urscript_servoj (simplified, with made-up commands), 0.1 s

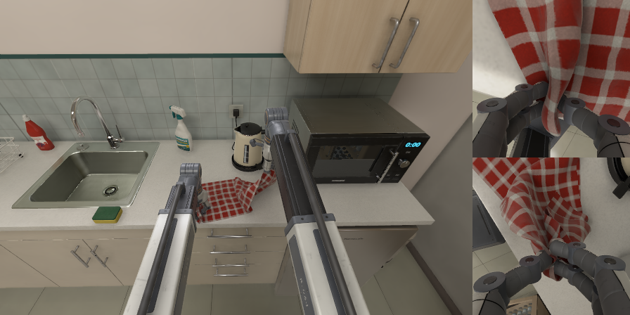R joints -15 104 218 -1 -99 25, 673 -13 198, 9 1 -100, 98 -18 9, 0, tips 0 -7 144, 12 7 145, -12 6 146. L joints 10 87 75 0 -87 108, 538 254 23, 0 0 -100, 47 -88 0, 4, tips 0 11 146, 12 -9 148, -12 -12 147. Torso joints 691. Camera 46 14 763, 76 13 -63, 16 -99 0
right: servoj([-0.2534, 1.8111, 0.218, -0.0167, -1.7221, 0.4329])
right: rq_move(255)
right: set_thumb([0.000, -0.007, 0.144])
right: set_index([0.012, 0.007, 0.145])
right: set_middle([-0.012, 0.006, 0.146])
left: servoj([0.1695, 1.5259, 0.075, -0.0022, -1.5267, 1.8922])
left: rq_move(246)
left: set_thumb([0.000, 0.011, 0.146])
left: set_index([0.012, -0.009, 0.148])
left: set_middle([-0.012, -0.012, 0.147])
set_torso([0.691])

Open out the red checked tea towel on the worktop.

right: set_thumb([0.000, 0.002, 0.139])
right: set_index([0.012, -0.001, 0.142])
right: set_middle([-0.012, 0.000, 0.143])
left: servoj([0.1658, 1.5253, 0.076, -0.0020, -1.5263, 1.8954])
left: rq_move(255)
left: set_thumb([0.000, 0.005, 0.146])
left: set_index([0.012, -0.002, 0.147])
left: set_middle([-0.012, -0.006, 0.147])
